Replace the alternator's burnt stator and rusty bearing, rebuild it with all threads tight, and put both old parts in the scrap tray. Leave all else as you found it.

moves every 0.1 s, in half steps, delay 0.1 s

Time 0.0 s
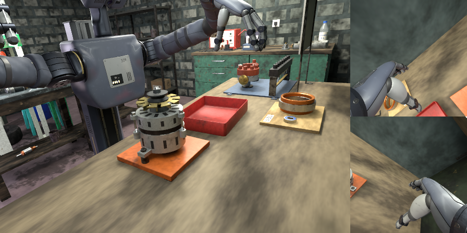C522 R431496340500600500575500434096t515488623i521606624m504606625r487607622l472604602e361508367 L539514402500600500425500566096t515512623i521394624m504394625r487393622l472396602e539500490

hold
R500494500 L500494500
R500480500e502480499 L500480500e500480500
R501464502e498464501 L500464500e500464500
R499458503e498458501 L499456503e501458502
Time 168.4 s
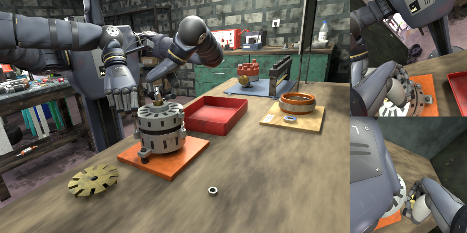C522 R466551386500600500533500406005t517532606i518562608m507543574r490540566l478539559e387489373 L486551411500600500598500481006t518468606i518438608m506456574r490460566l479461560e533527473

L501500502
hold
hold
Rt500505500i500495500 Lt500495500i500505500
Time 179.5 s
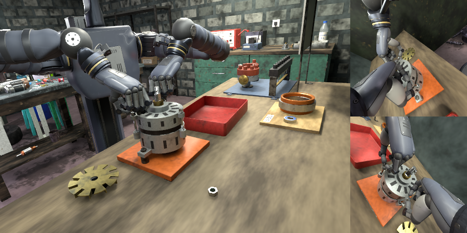C522 R467551385501600500598499481006t517532606i518563608m506543574r490541565l478539559e365500371 L486550411500600500565500576000t520464606i519444608m507455563r490457556l478458551e544525492

Lt500504500i500495500
L501500502t500504501
Lt499502500i499497500m500501503r500502502l500501502
Lm500501506r500503504l501503503
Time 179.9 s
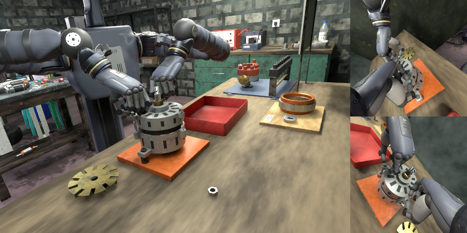C522 R467551385500600500598500481006t517532606i518563608m506543574r490541565l478539559e365500371 L487551411500600500565500576006t520468606i519439608m507455563r490457556l478459551e544525492

Lt498500500m500500506r500502507l501502505
Lm500500506
Lm500500505r500500504l500500502
Lm500501504l500500502
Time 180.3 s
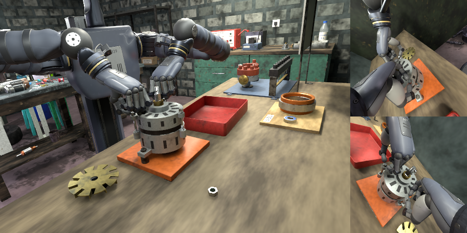C522 R467551385500600500598500481006t517532606i518563608m506543574r490541565l478539559e365500371 L487550411500600500565500576007t518468606i518438608m507456571r490460563l479461556e544525492

Lm500500502r500500502
Lr500500502l500500502
Lm500500501
R499498503
Ll501500501
hold
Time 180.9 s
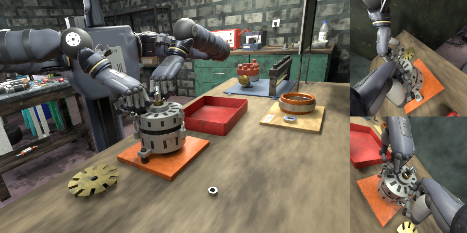C522 R467551385500600500598500481006t517532606i518563608m506543574r490541565l478539559e365500371 L487550411500600500565500576006t518468606i518438608m507457574r490460566l478461559e544525492

hold
R500498500i500499500 L496500501t500499500
R500498500501506502500 L493498505500506500500
R498498501501536502500e511508496 L495498504500538500500
R496500501500570500500 L498500501500570500500
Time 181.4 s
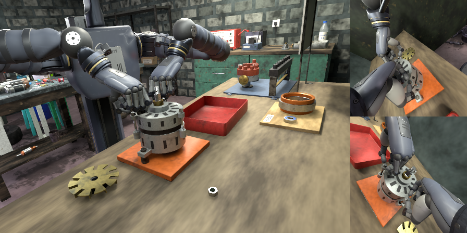C522 R467550385500600500598500479006t517532606i518563608m506543574r490541565l478539559e365499371 L486550411500600500567500575006t518468606i518438608m507457574r490460566l479461560e544525492

R499500503500586500500 L499500498500586500500
R501500502500592500500 L499500498500590500500
R501502502500594500500e584472502 L497500499500592500500
R501502502498588501500e588464509 L497502499500588500500
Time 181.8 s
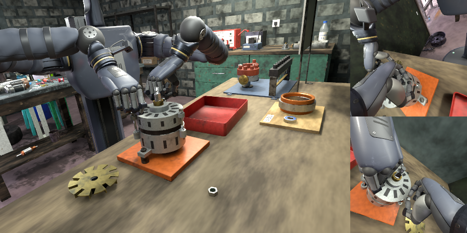C522 R467550386500600501570500428006t517532606i518562608m506543574r490541565l478539559e375498370 L486550411500600500597500525005t518467606i518438608m507457574r490460566l479461560e539527482

R498500501498558501500 L498502501500558500500
L498500501500522500500
hold
hold
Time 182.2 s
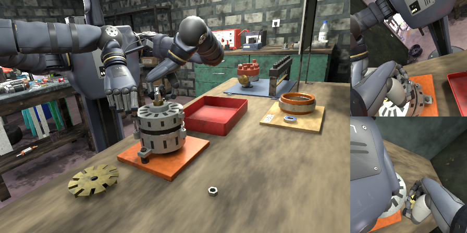C522 R467551386500600500533500406006t517532606i518562608m506543574r490541565l478539559e387494372 L486551411499600500598501481005t518467606i518438608m507457574r490460566l479461560e533526473

Rt500503501i501496500 Lt500498500i501504500
Rt500504501i501494500 Lt500496500i501506500
Rt500504500
Ri500499499 Li501506500
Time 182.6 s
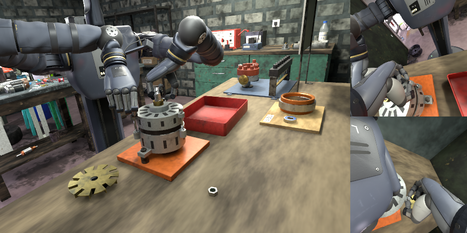C522 R467551386500600500533500406002t517534607i518559609m506543574r490541565l478539559e387494372 L485550411500600500598500481002t518466606i518441608m507457574r490460566l479461560e533526473

Rt501507495i502490494m500500499 L500500500t500499498i500504497
Rt502517488i504481486m500500497r500500497l501500498 Lt502487492i503514490m500500498r500500498l500499498
Rt504525481i506474479 Lt503477484i505521482m500500497r500500497l500500497
R501498502m500500497r500500497l501500497 Lt504474481i506524479m500500497r500500497
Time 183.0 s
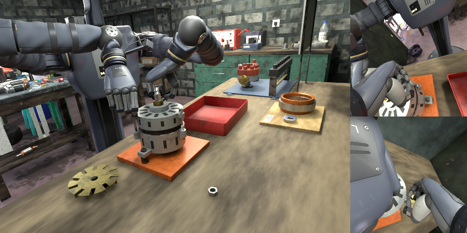C522 R467551386500600500533500406000t518536606i519558608m506543573r490541565l479540559e387494372 L485551411500600500598500481000t518465606i519444608m507457574r490460566l479461559e533526473

Rt504523484i506476482m500500497r500500497 Lt504473480i507526478m500500497r500500497l501500498
Rt503519487i505478485m500500497l500500498 Lm500500497r500500497l501499498
Rt503515490i504482488m500500497r500500497l500500498 Lm500500497r500500497l501499498
Rt502513492i503484490m500500497l500501498 Lm500500497r500500497l500500498
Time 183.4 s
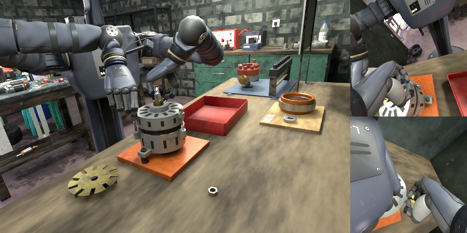C522 R467551386500600500533500406000t517537606i518558609m506543569r490540561l479540556e387494372 L486550411500600500598500482000t518464606i518443608m507456570r490460562l479460556e533526473

Rt503516489i504482487m500500497r500501497l500501498
R501500502500498500500t502513492i503484490m500500497l500501498 L500500500500498500500m500500497r500499497l500500498
R501500502500474500500t503516489i503482487m500500497r500501498l500501498 L500502500500474500500
R501500502500446500500t504519487i504480485m500501498r500501498l500501498e450506497 L502502499500446500500m500500497l500499498
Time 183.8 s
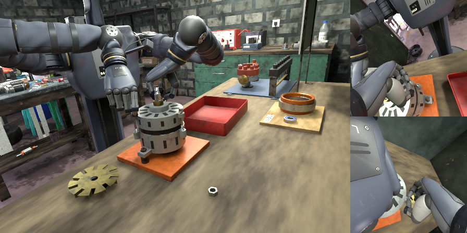C522 R467551386500600500534500406000t516536606i519557609m506543565r490541558l478541553e387494372 L486550411500600500598500482000t518463606i518443608m507456566r490460559l479460553e533526473

R503500501500434500500t505521485i505478483 L502502499500432500500
R503500501500434500500t506523483i506476480m500502499r499501499 L504502499500434500500m500499498r499499499l500499499
R503500503500456500500t507526480i507474478 L501502497500456500500
Rr500501500 L501502497
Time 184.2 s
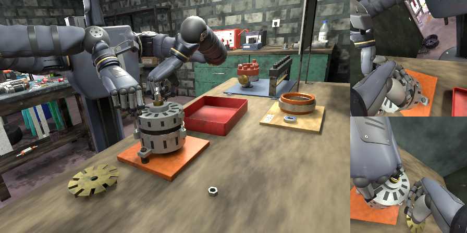C522 R467551385500600500571500429000t515537606i519557608m506545563r490542556l478542551e375496371 L486550411500600500597500526000t518463606i518443608m507456563r490459557l478459551e539527482

R501500502i507474478r500501500 Lr500499499l500499500
hold
R503500501500500500500t506521485i506477483 Lt503478485i506523483
Rt502509495i502490495 Lt501491495i502510495
Rt500499500i500501500 Lt500501500i500499500r500501500l500501500
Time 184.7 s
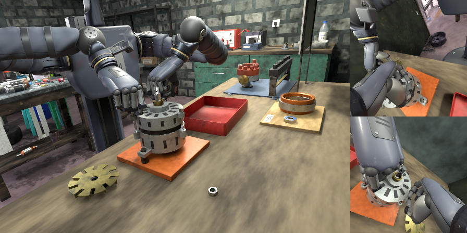C522 R467551386500600500576500435000t515537606i518557609m506545562r490543556l478542551e373497371 L486550411500600500594500533000t518464606i518444609m507455563r490457556l478458551e540528484

Rt500498500i500502500 Lt500502500i500498500
R501500502t500496500i499504500 Lt500503500i500496500
Rt500496500i499504500 Lt500505501i500496500
Rm500500501r500499501l500500501 Lt499504500i499496499m500501505r500501504l501500501
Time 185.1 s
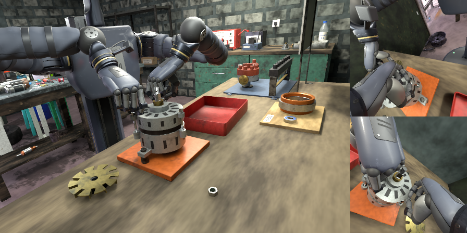C522 R467551386500600500576500435004t515534606i518560609m506545562r490543556l478542551e373497371 L486551411500600500594500533003t518466606i519441609m507455563r490458556l478459551e540528484

Rt501498500i500502499m500499505r500498503l500498504 Lt499501500m500501506l501502505
Rt502499500i500500499m500499506r500497504l500499503 Lm500500506r500501507l501501504
Rt502500500m500500506r500499506l501498505 Lm499500506
Rm500500506l501500503 Lm499500505r500500504l500500502
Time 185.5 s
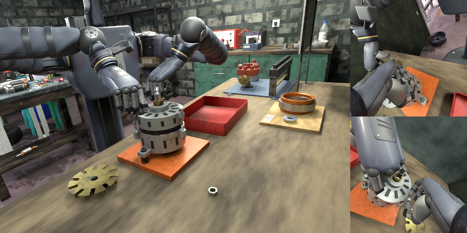C522 R467551386500600500576500435007t516531606i518562608m506544568r490540560l478540554e373497371 L486551411500600500594500533006t517468606i518437608m507456569r490460562l478460555e539528484

Rm500500502r500500503l500500503 Lm500501503r500500502
Rm500500502r500500502l500500502 Li500501500m500500502r500500502l500500502
Rm500499503r500500503l501499502 Li500501500l501501503
Ri500499500r500500502l501500501 L499498503t500497499i500503499
R497498499500502500500l501500501 L499496504500502500500t500499500i500501500
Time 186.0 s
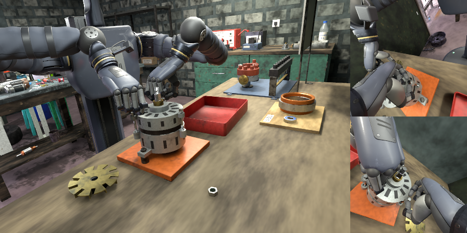C522 R467551386500600500576500435006t517532606i518562608m506544572r490540565l478539559e373497371 L486551411500600500594500533006t517468606i518437608m506457574r490460566l478461558e539528484

R497498499500526500500 L499498503500526500500
R497500499500554500500 L498500501500554500500
R500502500500566500500e563480505 L498502501500566500500t500501500e472490453
R501502502500566500500 L500502500500566500500
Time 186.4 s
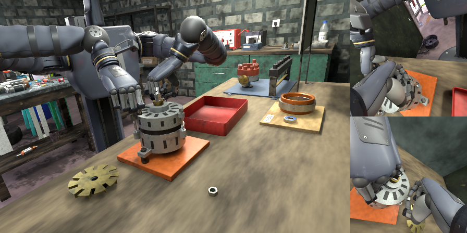C522 R467550386500600500561500421006t517532606i518562608m506543574r490540566l479539559e378496371 L486550411500600500599500513004t517467606i518438608m506457574r490460566l479461559e537528480

R501500502500544500500 L500500500500542500500
L498498501500516500500
hold
hold
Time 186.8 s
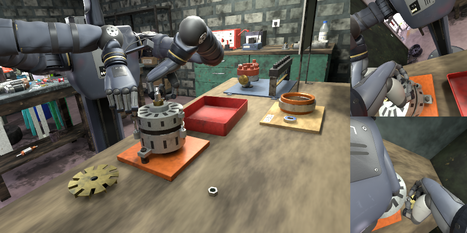C522 R467551386500600500533500405006t517532606i518562608m506543574r490540566l479539559e387494372 L486550411500600500598500481005t517468606i518438608m506457574r490460566l479461559e533526473

R500498500
R500496500500504500500 L500498500500496500500
R498496501500520500500 L500498500500478500500
R499500503500538500500 L502498499500458500500
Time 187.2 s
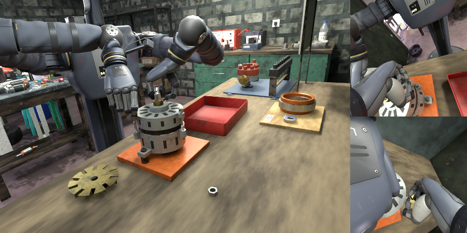C522 R467550386500600500532500405006t517532606i518562608m506543574r490540566l479539559e387494372 L486550411500600500598500482005t517468606i518438608m506457574r490460566l479461559e533526473

R501502504500546500500e548492510 L503500501500448500500
R503502503498544501500e545480513 L503502501500450500500
R501500502498528501500 L501502502500468500500
hold
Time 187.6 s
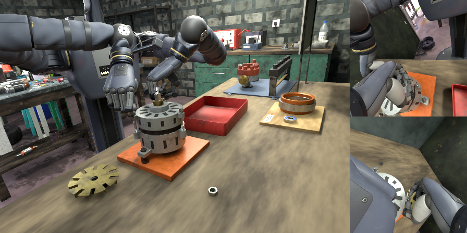C522 R467551386500600500501500400006t517532606i518562608m506543574r490540566l479539559e396491374 L486550411500600500599500517005t517468606i518438608m506457574r490460566l479461559e538527480

hold
hold
Rt500504500i500495500 L500500500t500496500i500504500
R500500500500492500500i501495500 L502500499500492500500t500495500i500505500
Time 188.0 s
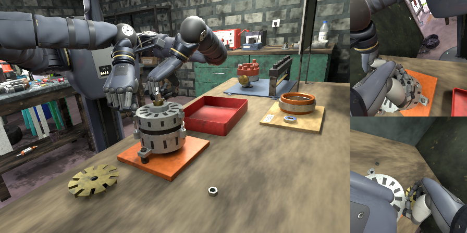C522 R467550386500600500497500400006t517532606i518562608m506543574r490540566l479539559e397491374 L486550411500600500598500522005t517468606i518438608m506457574r490460566l479461559e538527482

R499500498502454499500i501494499 L502500499500454500500i501505500
R499500498502416499500t500502500i500500499e419506487 L501500502499416498500t500499500e532488559
R498500501500400500500t500499499i500497498 L501500504499400498500t501498498i501505497m500500499r500500499l500499499
R500498500498398501500t501505497i501493496m500500498r500500498l500500498 L501498504498400501500t502493495i502509494m500500497r500500497l500500498
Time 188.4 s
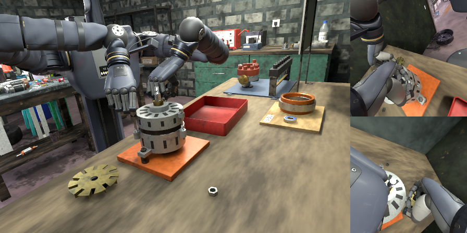C522 R467551386500600501529501404000t517535606i518558608m506543574r490540566l479539559e388492372 L486551411501600501585499552000t517464606i519442608m506457574r490460566l479461559e542526488

R501500497500402500500t502510494i503487493m500500497r500500497e409524497 L501500502498402501500t502489493i502513491l501500497e511490524
R502500499500404500500t502511494i503487492m500500497r500500497l501500497e420514501 L501500504500404500500m500500497r500500497l501500497
R503500501499408498500t501512494i501487492m500500497r500500497 L499498504500408500500t501487494i500514492m500500497r500500497
R503500501501414497500i500487492m500500497r500500497l501500498 L499498503500414500500m500500497r500500497l500500498
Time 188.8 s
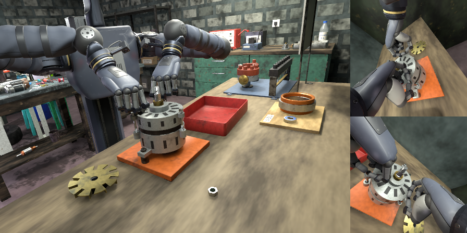C522 R467551385499600500586501449000t518536605i521557608m506543571r490540563l479539557e369496371 L487551412500600500528500596000t517464605i525444607m506457571r490460563l479461556e545523493

R502500499501420497500m500500497r500500497l500500498e481518500 L501498502500420500500t503488494m500500497r500500497l500500498
R502500499499446498500m500500497r500500497l500500498 L503500501500446500500m500500497r500500497l500499498
L503500503500478500500
R502500499500496500500m500500497r500501497l500501498 Lm500500497r500499498l500499498
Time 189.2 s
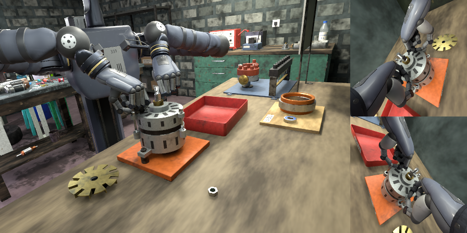C522 R467550385500600500600500502000t518536606i518557608m506543568r490540560l479539554e364499372 L486550412500600500474500596000t517463606i519443609m506457567r490460559l479461554e542520486

Rt501509495i502489494m500500497l500501498
Rt501510495
R500500500500498500500t501512493i503487492m500501498r499501499l500501499 L501500502500498500500i503514491m500499499r499499499l500499499
R500502500501474502500t501513493l500501499 L501502502500474500500
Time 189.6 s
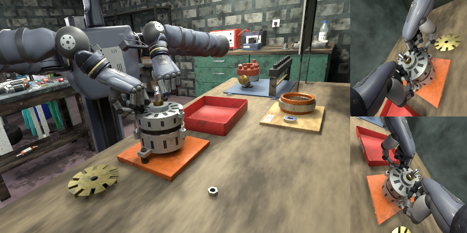C522 R467550385501600500600499504000t518536606i518556608m507543564r490541557l479540552e364500371 L486550412500600500471500596000t518463606i519443609m506457564r490459557l479460552e541520485

R502502499501442502500t501511494m500501499r500502499 L501502504502442499500
R502502499500422500500t501513493 L499502503502422499500m500499499r500498499e468462439
R502502499500408500500e519520493 L497502503503410501500e460418436
R503502501500400500500e569534490 L497502503501402502500e447400436
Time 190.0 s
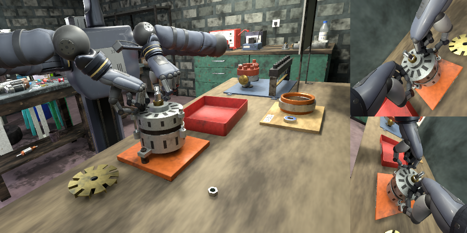C522 R468550385500600500592500540000t518536606i518556608m506545563r490543556l478541551e368504370 L486550412500600500439500579000t518463606i518443609m506455563r490458556l478459551e537517477

R503502501501394502500 L497502503502396499500e435398438
R503502501500392500500 L497502503502392499500e427402445
R503502503500390500500 L497502503502390499500e422408456
R503502503500398500500 L497502503502398499500e426420467
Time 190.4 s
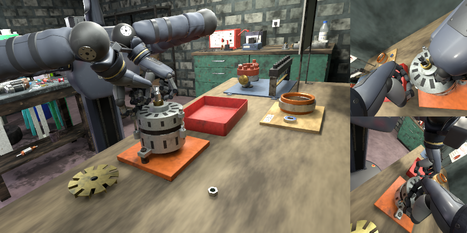C522 R468550386500600500538500593000t518536606i518557608m506545563r490543556l478541551e385509369 L486550412500600500401500514000t519464606i518443608m506455562r490457556l478459551e524495464

R503502501501436502500 L496500501500436500500e453454483
R503502501499476503500
hold
hold
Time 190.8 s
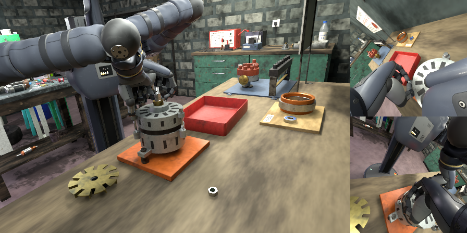C522 R468550386500600501489499599000t519536606i518557608m506545563r490543556l478541551e398509371 L486550412501600500406501465000t519464606i518443608m506455562r490457556l478459551e514484460

R500502500t500509495i502489494 Lt500491495i502511493e496490501
R500502500498508501500t500503498i501496498 L497502499501510502500t500497498i501504498e493478505
R499502498498546501500t500499500i500501500 L497502499501548502500t500501500i500499500e494448524
R499502496498586501500t500498500i500502500 L500502500500586500500t500502500i500498500e513446542
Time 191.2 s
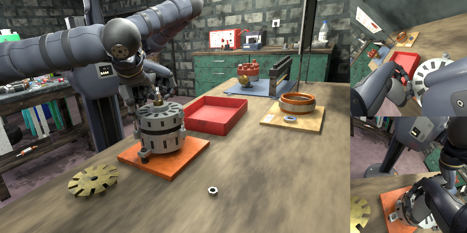C522 R468550386500600500491500600000t518536606i518557608m506545563r490543556l478541551e397509371 L486550412500600500406500467000t519464606i518443608m506455562r490457556l478459551e513482460

R497502497500606500500t500496500i499504500 L500500500500604500500t500504500i499496500
R499500498500610500500 L500500500500608500500
R499500498500608500500t500499500e410482503 L502500499500606500500t500501501
R500498500501604497500 L504498499500604500500i500499500m500501502r500501502l500501501
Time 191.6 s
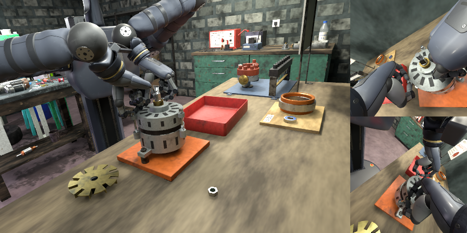C522 R467551385499600499559501581005t519532605i518561608m506545563r490543556l478541551e379509369 L486550412500600500407500538005t519467606i518439608m506455562r490457556l478459551e520475471

R498498501501594497500i500501500m500499503r500499502l500499501e438458512 L502498499498594501500t499500501m500501507r500502504l500501503
R496498501499584498500t499500501m500499507r500499504l500499503 L502498499498584501500m500502507r500501503
R498498501500582500500m500498507r500497505l501497504 L504500499501580502500m500501507r500501506l501501505
R499500503502580499500m500500506r500499506l501499505 L503500497501578502500i500500499m500500505
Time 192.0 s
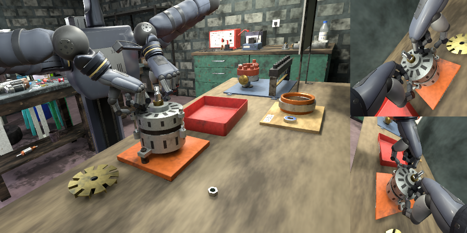C522 R467550385500600499598500522005t518533606i518561608m506544566r490542558l478541552e365501371 L486550412501600500455500589005t518467607i518438608m506456568r490459559l478460554e534479486

R498500501502578499500m500500505e506460506 L503500497498578501500r500501505l500500503e530526549
R498500501500576500500i500500499m500500502r500500504l500500503 L501500497498576501500m500500502r500500502l500500502
R500498500500576500500m500500502 L500500500500574500500m500500502r500500502l500500502
R500500500500574500500l500500502e547472502 L501500497500572500500
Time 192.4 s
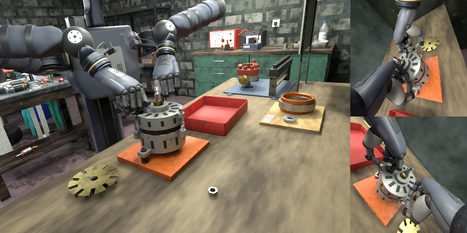C522 R467550385500600500593500464005t518533607i518562608m507543573r490541564l479539558e366493372 L486550412500600500513500599005t518467607i518438608m506457573r490460565l478460558e541485496

R500500500500574500500 L501500496500574500500e520572497
R500500500500578500500 L501500497500578500500e520604484
R501500502500580500500 L500502500500580500500e509608471
R501500502501590502500 L500502500500590500500
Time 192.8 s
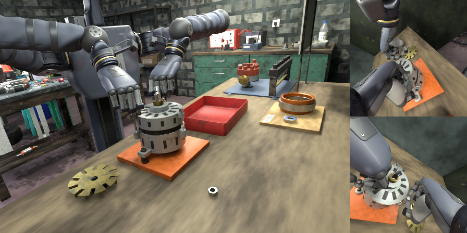C522 R466550385500600500559500420005t518533607i518562608m507543574r490540565l479539559e378487373 L486550411500600500563500577005t518467607i518438608m506457574r490460566l478460559e545500496

R499502503501600502500t500501500i500499500 L497502499500600500500t500499499i500501500
R499502503500574500500t500505500i501495500 L497500497498574501500t500495499i501505500
hold
R499500503501474502500i500495500e478498499 L499500503499474498500i500505500
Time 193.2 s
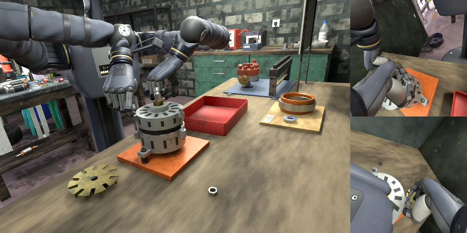C522 R466550386501600500500500400003t518534607i518560608m507543574r490540565l479539559e396485376 L486550411499600500597501525003t518466606i518439608m506457574r490460566l478460559e541513485

R498500501501426502500t500497499i500495500 L499500503501426497500t499503500i500505500
R497500499500406500500t500500498i500497498 L501498502500408500500t500501499i500502499e520456556
R499500498500410500500t501505496i502493495m500500498r500500498l500500498e410520488 L501498502500410500500t501495497i501506496m500500497r500500498l501500498
R501500502500414500500t501510495i502490493m500500497r500500497l501500497 L503500501500414500500t502489495i502509494r500500497
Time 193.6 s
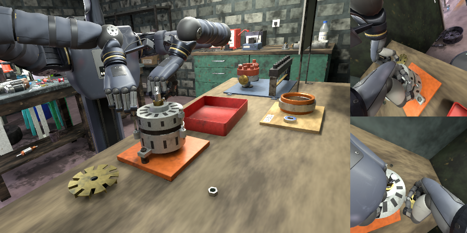C522 R466550385500600500541500409001t518534606i518557608m507543574r490540565l479539559e384487374 L486550411500600500579499562001t517466606i518443608m506457574r490460566l478460559e544508492

R503498503502416499500m500500497 L501498504498418501500t502489494m500500497r500500497l501500497
R501500504502418499500t501510496i502488494m500500497r500500497l501501497e439514501 L499500504498418501500t501488494i502510494m500500497r500500497e491448503
R501500504501418497500m500500497r500500497 L499500504500420500500i502511494m500500497r500500497l500500498
R501500504499420498500m500500497l500500498 L498500505500422500500m500500497r500500497l500500498
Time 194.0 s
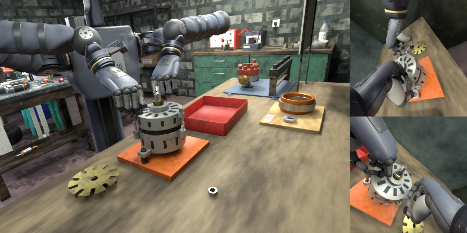C522 R467550385499600500587501450000t517536605i518557608m507543570r491540562l479540556e369491373 L487550411500600500527500596000t518465606i519444608m506457571r490460563l479460556e544497497

R501500504500422500500t502509495m500500497r499500497l500500498 L497500503500422500500m500500497r500500497l500499498e477470459
R501500504500422500500i503488493m500500497l500500498 L497500503500420500500
R499500504502422499500e509548488 L497500503502420499500m500500497r500499497l500499498
R500502506502422499500i500488492m500500497r500501498l500501498 L496500501502422499500
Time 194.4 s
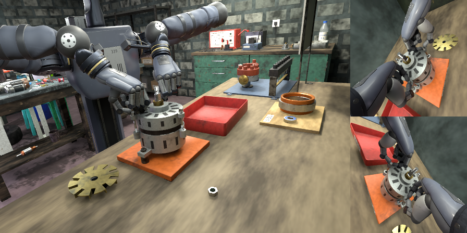C522 R467550384500600499600500507000t517536606i521557609m507543566r490540559l479540553e364496372 L487550412500600499469500595000t518464606i518443608m506457567r490460559l479460554e540490489

R499502504501414502500t503510495i495489493m500501498 L494500502502414499500e448478427
R499502504501402502500 L494502502502402499500m500499498r499499499l500499498
R501504502502396499500t504510495m500501499r500502499l500501499 L494502502502396499500e434490422
R500504500503392501500 L494502500503394501500e423470434
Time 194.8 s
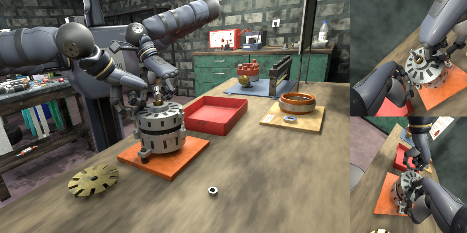C522 R468550386500600499575501566000t516536606i519557609m507544564r490541557l478541551e373505370 L487550412500600499417500556000t517464606i518443608m507456564r490459557l478459552e529486474

R501504502501390502500 L494502500503392501500i503512492m500499499r500498499e413450446
R499504503501392502500t503510495i502489493 L493502498502392499500t501491495i502511493r500499499e414450457
R498504501503424501500t501505498i501495497 L493502498502422499500t500496498i501505497e439468471
Rt500499500i500501500 Lt500501500i500499500m500501501r500501501
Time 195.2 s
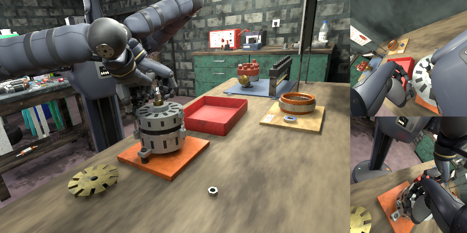C522 R468550386501600499504501600000t517536606i518557609m507545563r490543556l478542551e394507370 L486550413500600499402500480000t518464606i518443608m506455563r490457556l478458550e512477463

R499504498499526503500t500498500i500502500 L497502499503526501500t500502500i500498500
R499504498499574503500t500497500i500503500 L499502498503576501500t500504500i499497500
R497502497500602500500t500496500i500504500e405496490 L500500500501600502500i500497500e545482548
R497500499502610499500t500498500 L501498502500606500500t500501500i500498500
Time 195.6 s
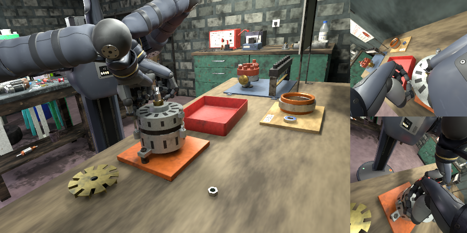C522 R468550386500600499516501599002t517534606i518559608m507545563r490543556l478542551e391508370 L486550412500600500400500493002t517466605i518441608m507456563r490458557l478458550e512475464

R498498501502608499500i499502500e405480502 L501498502500606500500i500498500m500500501l500500501
R498498501500606500500m500500501r500499501l500500501 L502500499500604500500t500500501m500501505r500501504l501503503
R500498500499598498500m500499505r500499502l500499501e435458513 L504500499500596500500m500500506l501502505e566516572
R498498501501586497500t500500501m500500506r500498506l501498505 L504500499500586500500m500500506l500501503
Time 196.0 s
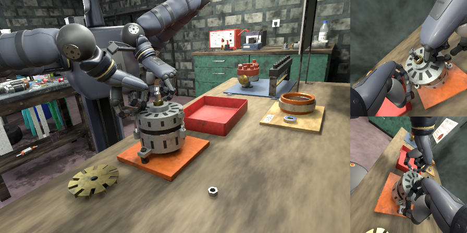C522 R467550385499600499582501557006t517532606i518562608m507545563r490542556l478542551e371504370 L486550412500600500425500566005t517467606i518438608m507456565r490458558l478459552e525475478

R496498501501580497500m500500506r500499505l500499503e472458512 L502500499498578501500m500500506r500502503l500500505e548524561
R498500501502578499500m500500506l501499505 L502500499499576503500r500502503
R500500500502578499500t501500500r500500502l501499504 L502500499501576502500r500501503l501501504e532514552
R500500500500578500500i500499499r500500502l501499504e518456508 L501500497500576500500i500501499r500500502l501500502
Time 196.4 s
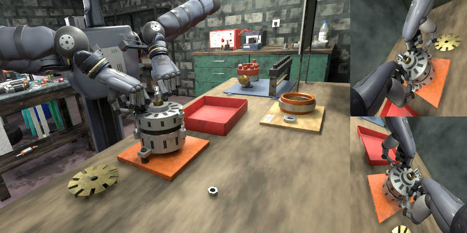C522 R467550385500600500600500498006t517532606i518562608m507544571r490541562l478540555e364495373 L486550412500600500478500598005t517467607i518438608m507457573r490461563l478461558e536479491

R498500501500574500500m499500502r500500502l500500502 L501498496500574500500
R498500501500572500500r500500502l500500501 L501500497500572500500r500499501
R500500500500572500500r500500502e553472504 L501500497498570501500r500499501e527568505
R500500500500574500500 L501500497498574501500e530602494
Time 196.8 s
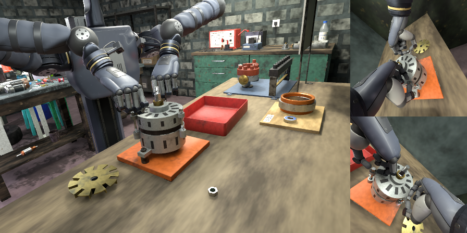C522 R466550385500600500584500445005t518532606i518562608m506543574r490540564l479539559e370488374 L486550411500600501533499594005t517467607i518438608m507457574r490461565l479461560e541484497

R501500502500578500500 L502502499500578500500e520616478
R501500502500584500500 L500502500500584500500e503610461
R501500502501596502500 L497502499500596500500
R499500503501592502500t500505500i501495500 L497500499500592500500t500495500i500505500
